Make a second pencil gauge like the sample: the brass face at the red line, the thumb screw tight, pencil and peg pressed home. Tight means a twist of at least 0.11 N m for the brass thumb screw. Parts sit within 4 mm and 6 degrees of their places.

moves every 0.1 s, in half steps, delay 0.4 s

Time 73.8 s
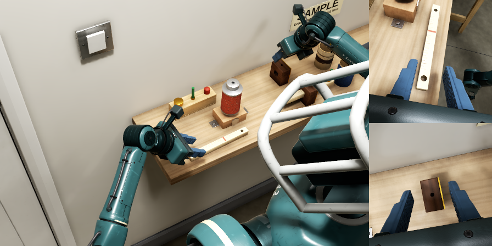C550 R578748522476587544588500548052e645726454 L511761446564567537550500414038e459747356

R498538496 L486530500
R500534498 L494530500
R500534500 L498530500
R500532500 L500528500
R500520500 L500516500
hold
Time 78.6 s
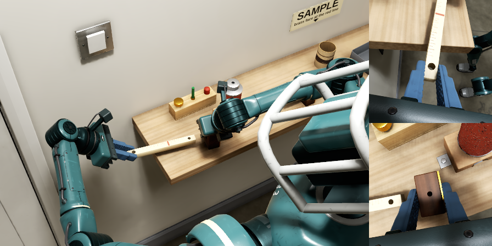C550 R522759460484586548595501531033e600711461 L468764443571567523531500405017e453737360

L514500504
hold
hold
L490502496
L472502490
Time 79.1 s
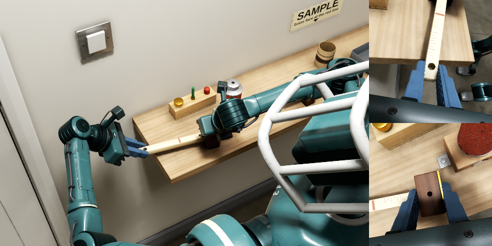C550 R522759460485586548595500530033e600711461 L475764445571567523531500405017e455738361

L458500487
L458500489
L474500494
R500504500500500500500 L490500498
hold
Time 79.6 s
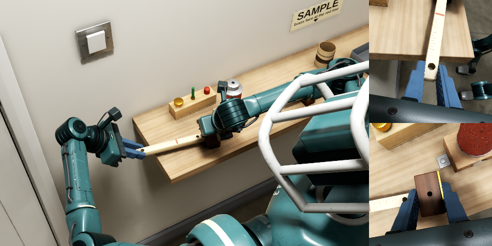C550 R522759460484586548595500531033e600711461 L472764444571566523531500405017e454738360

hold
L516500504502500500500
L532498507
L536500509502500498500
L528500510
L522500508
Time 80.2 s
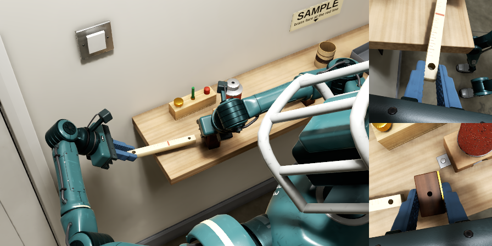C550 R522759460484586548595500531033e600711461 L467764443571566523531500405017e453737360

L520498506
L514500504
hold
hold
hold
